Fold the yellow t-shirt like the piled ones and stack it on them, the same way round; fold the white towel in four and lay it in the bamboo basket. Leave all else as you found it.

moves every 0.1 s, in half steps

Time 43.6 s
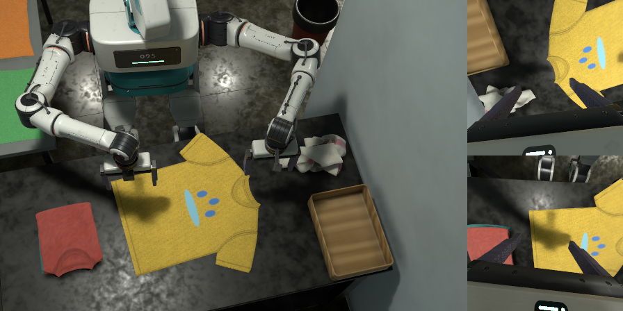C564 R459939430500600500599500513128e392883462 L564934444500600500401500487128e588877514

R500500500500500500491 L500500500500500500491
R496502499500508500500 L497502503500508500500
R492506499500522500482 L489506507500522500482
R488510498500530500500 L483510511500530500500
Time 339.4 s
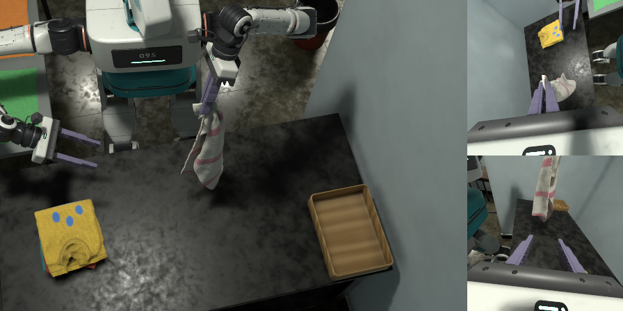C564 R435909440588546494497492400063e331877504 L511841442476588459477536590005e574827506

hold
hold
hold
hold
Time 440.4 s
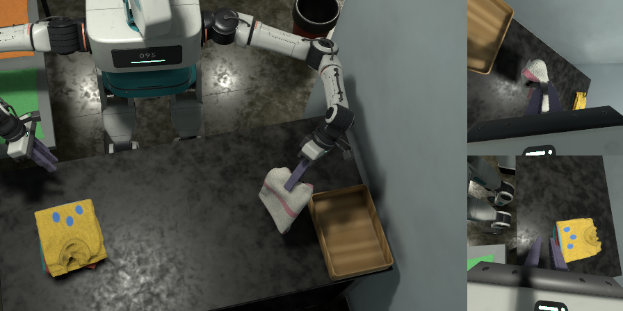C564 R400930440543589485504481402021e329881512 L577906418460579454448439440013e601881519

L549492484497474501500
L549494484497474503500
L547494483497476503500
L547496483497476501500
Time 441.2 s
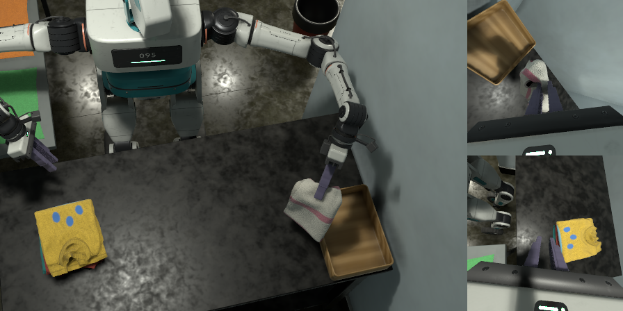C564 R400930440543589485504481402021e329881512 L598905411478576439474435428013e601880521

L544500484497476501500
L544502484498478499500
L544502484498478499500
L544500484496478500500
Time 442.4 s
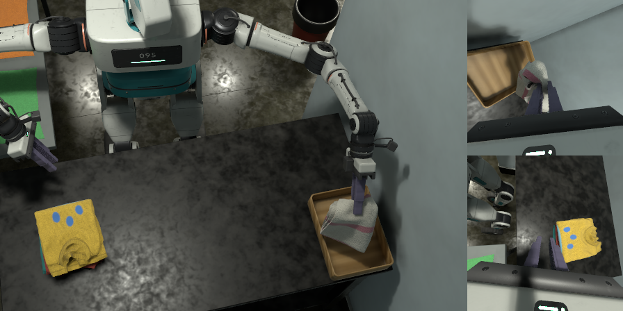C564 R400930440543589485504481402021e329881512 L624906401505573431506431428013e600881515

L528506489498488499500e498494493
L526510488498488499500
L523512489498490499500
L521516491498492499500
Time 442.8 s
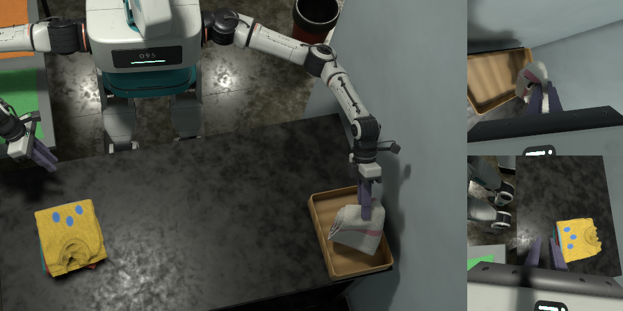C564 R400930440543589485504481402021e329881512 L630908398512572431512430429013e599881512

L521518491498492499500
L518516492498492499500
L510508495
hold
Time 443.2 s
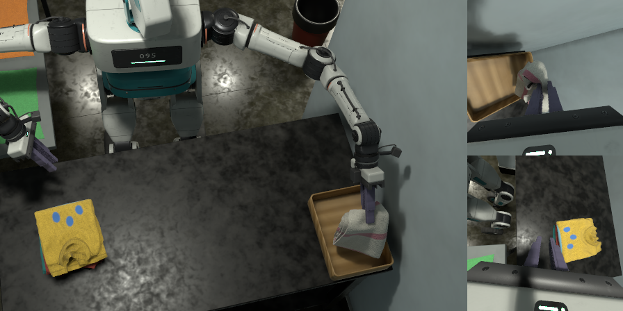C564 R400930440543589485504481402021e329881512 L634912396516571431515430431013e598882511

hold
hold
L500500500499500502500
hold
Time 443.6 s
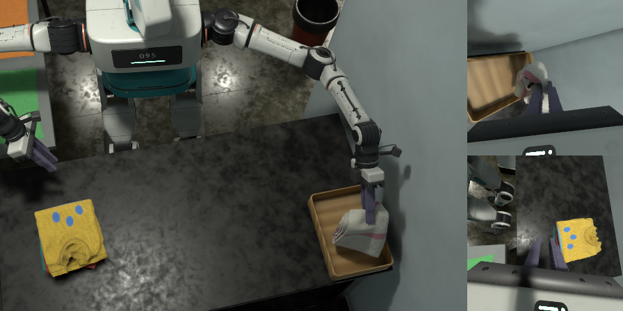C564 R400930440543589485504481402021e329881512 L634912396516571431515430431013e598882511

hold
hold
hold
hold
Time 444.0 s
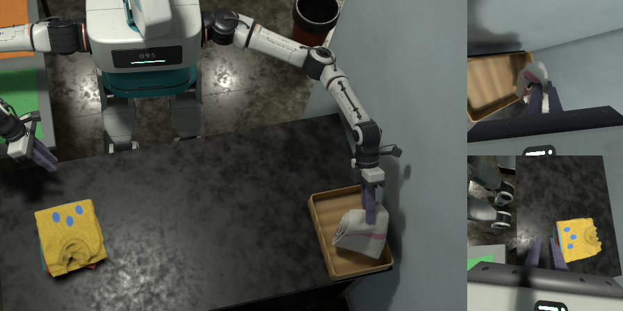C564 R400930440543589485504481402021e329881512 L634912396515571431516429431013e598882511

hold
hold
hold
hold
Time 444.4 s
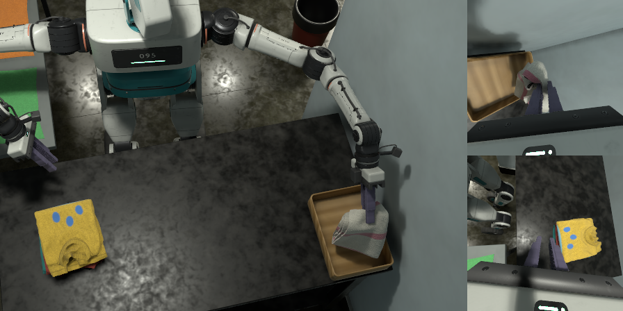C564 R400930440543589485504481402021e329881512 L634912396515571431516430431013e598882511

hold
hold
hold
hold
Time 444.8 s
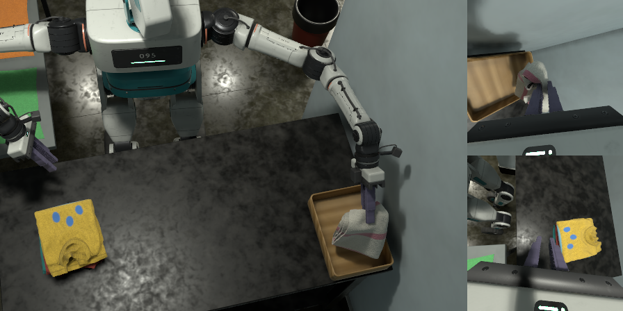C564 R400930440543589485504481402021e329881512 L634912396515571431516429431013e598882511

hold
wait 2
L501500492496500499500
L500500483492500499500
L501500481492500499500
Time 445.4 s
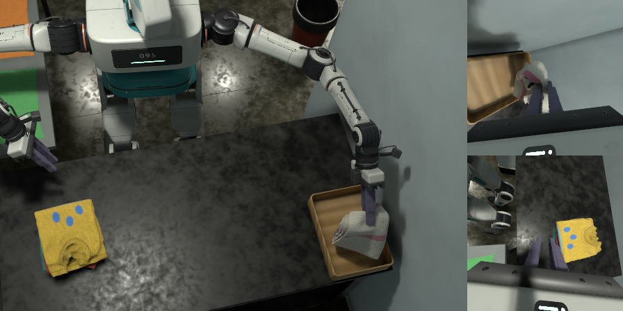C564 R400930440543589485504481402021e329881512 L634912394515569429515428433013e598882511

L503500482492498499500
L503502480490498498500
L502502477491500497500
L502502477491500497500
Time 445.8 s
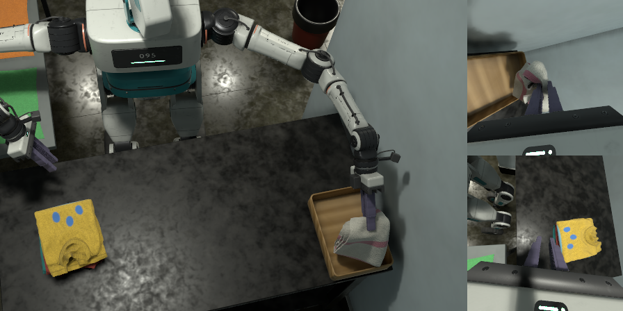C564 R400930440543589485504481402021e329881512 L635912390517564425514424437013e597884509

L502504477490500498500
L502504477490500498500
L504506478490500498500
L505508476491500497500
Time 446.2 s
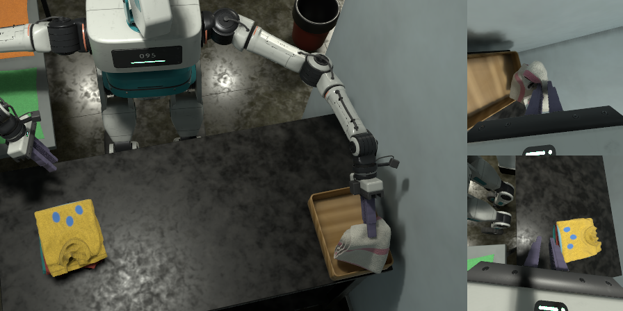C564 R400930440543589485504481402021e329881512 L635913385517559421513419442013e596886507

L503510474491500497500
L503516474488498498500
L505520476488500498500
L504522478490500498500
